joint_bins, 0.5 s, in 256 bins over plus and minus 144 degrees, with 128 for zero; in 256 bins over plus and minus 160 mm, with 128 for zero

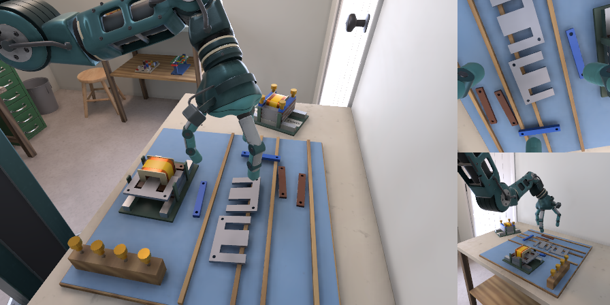R joints -16 27 79 -37 -82 -124, 572 58 155, 5 -6 -100, -73 68 -7, 107, tips 0 -62 152, 53 31 152, -54 31 152. Torso joints 796. Base. Camera 665 -288 455, -21 74 -64, 97 25 -3

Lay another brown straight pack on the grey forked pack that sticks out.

128 140 109 137 152 110 185 128 128 128 128 128 128 128 128 128 128 128 128 128
